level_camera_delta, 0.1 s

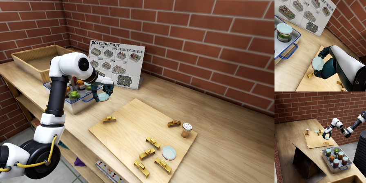R -146 380 511, 0 100 0, 59 0 81, 49, tips 14 14 124, 24 78 125, 6 78 125, -10 43 56, -22 42 51. Base. Camera 525, 2 56 83, 100 -4 0

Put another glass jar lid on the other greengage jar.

R448497523500481500485t501515498i499492499m500493499r500500500l500500500
